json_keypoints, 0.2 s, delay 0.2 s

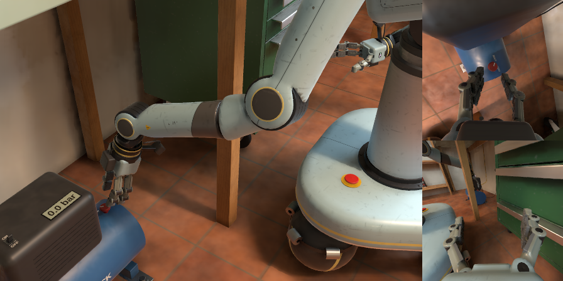R 278 -269 348, 55 83 -7, 83 -55 -3, 104. L 534 477 249, 29 18 -94, 90 -39 20, 37. Camera -118 1021 1044, 44 -66 -61, -83 -56 0
{"right": {"points": [212.1, -369.1, 356.5, 226.6, -235.1, 349.3, 329.8, -303.7, 345.9]}, "left": {"points": [498.9, 455.2, 361.6, 559.9, 466.0, 254.8, 508.3, 488.4, 243.1]}}

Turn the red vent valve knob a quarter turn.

{"right": {"points": [211.9, -369.1, 355.9, 226.7, -235.0, 349.1, 329.8, -303.9, 345.8]}, "left": {"points": [500.7, 455.6, 360.1, 561.8, 466.4, 253.4, 510.3, 488.8, 241.6]}}
